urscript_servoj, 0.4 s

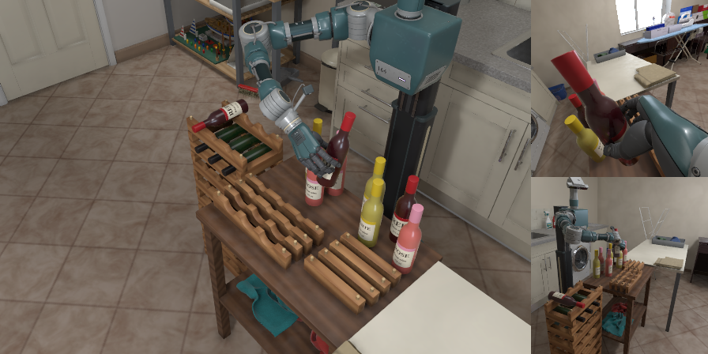R joints 79 40 -92 104 125 -40 3, 426 82 252, -59 45 -68, 60 80 1, 52, tips 18 12 127, 25 79 126, 2 79 125, -17 71 120, -29 89 109. Torso joints 730. Base. Camera 1256 784 1146, -48 -57 -67, -76 65 -1
servoj([1.3708, 0.7023, -1.6036, 1.8101, 2.1799, -0.6971, 0.0571])
rq_move(117)
set_thumb([0.018, 0.012, 0.127])
set_index([0.025, 0.079, 0.126])
set_middle([0.002, 0.079, 0.125])
set_ring([-0.017, 0.071, 0.120])
set_little([-0.029, 0.089, 0.109])
set_torso([0.730])
set_base([0.000, 0.000, 0.0000])

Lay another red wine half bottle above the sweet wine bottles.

servoj([1.6206, 0.8443, -1.7212, 1.9215, 1.9357, -0.6012, 0.4430])
rq_move(156)
set_thumb([0.018, 0.049, 0.120])
set_index([0.025, 0.068, 0.125])
set_middle([0.003, 0.069, 0.123])
set_ring([-0.015, 0.058, 0.117])
set_little([-0.028, 0.093, 0.108])
set_base([0.000, 0.000, -0.0003])
